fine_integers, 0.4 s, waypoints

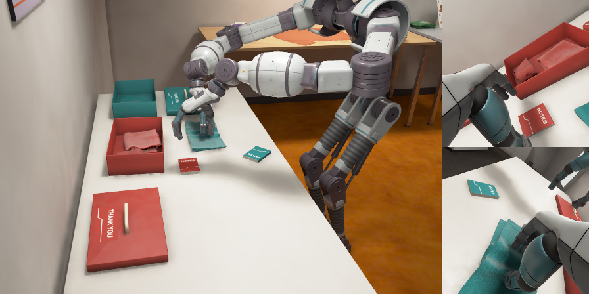R 730 21 41, 0 2 -100, 16 99 2, 50, tips 21 23 154, 30 94 155, 6 93 155. L 841 258 147, 0 0 -100, -99 12 0, 93, tips 21 -1 153, 30 -114 155, 6 -115 155. Base. Camera 1205 1530 789, -30 -83 -47, -94 33 2
72952,2059,4067,2495,31287,367,5015,2148,2269,15357,2961,9353,15489,587,9295,15475,84054,25823,14744,-20844,23500,30,9287,2140,-119,15315,3031,-11394,15492,555,-11498,15481,0,0,0

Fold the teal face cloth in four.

72988,2255,3311,2495,31283,366,3937,2147,2976,15314,2959,8766,15472,589,8745,15451,84060,25824,14734,-20845,23501,30,9292,2175,-101,15312,3025,-11366,15488,559,-11522,15482,1,12,3
